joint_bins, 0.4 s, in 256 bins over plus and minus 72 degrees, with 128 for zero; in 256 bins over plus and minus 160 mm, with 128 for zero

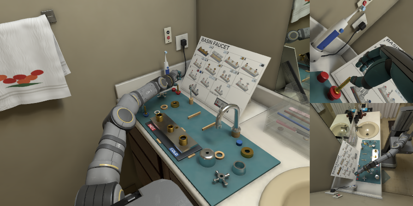R joints 27 74 -51 39 18 6 32, 574 -555 88, 30 -54 -79, 39 -68 62, 22, tips 13 23 104, 20 57 105, 5 57 105. Torso joints 451. Base. Camera -302 -14 630, 77 -35 -54, -47 -87 -11

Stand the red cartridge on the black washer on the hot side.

123 152 84 120 135 141 171 68 128 128 128 128 128 128 128 128 128 128 128 128 128
